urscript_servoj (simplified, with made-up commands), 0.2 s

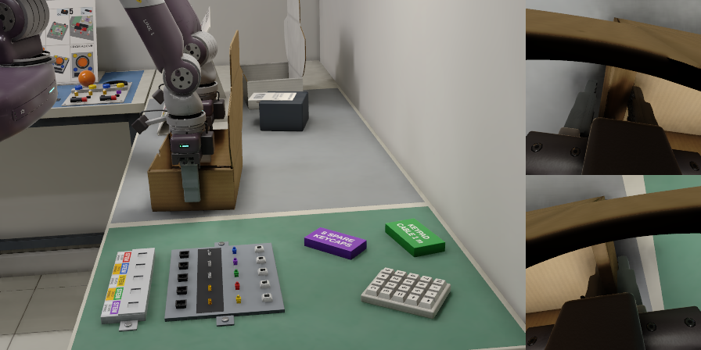R joints -7 40 23 93 0 23 7, 462 -144 35, 1 0 -100, 0 -100 0, 13. L joints -15 36 35 80 0 29 14, 462 78 38, -1 0 -100, -2 -100 0, 40. Torso joints 710. Base. Camera 644 -1332 513, -4 94 -35, 100 3 -4
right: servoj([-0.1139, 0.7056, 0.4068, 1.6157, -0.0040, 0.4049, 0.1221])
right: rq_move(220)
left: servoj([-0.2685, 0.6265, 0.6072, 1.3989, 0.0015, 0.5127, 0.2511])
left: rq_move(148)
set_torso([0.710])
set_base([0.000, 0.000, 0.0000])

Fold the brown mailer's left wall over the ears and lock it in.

right: servoj([-0.1138, 0.7131, 0.4050, 1.6091, 0.0002, 0.4119, 0.1155])
right: rq_move(255)
left: servoj([-0.3125, 0.6773, 0.6082, 1.3599, -0.2281, 0.5445, 0.4949])
left: rq_move(164)
set_base([0.000, 0.000, 0.0002])
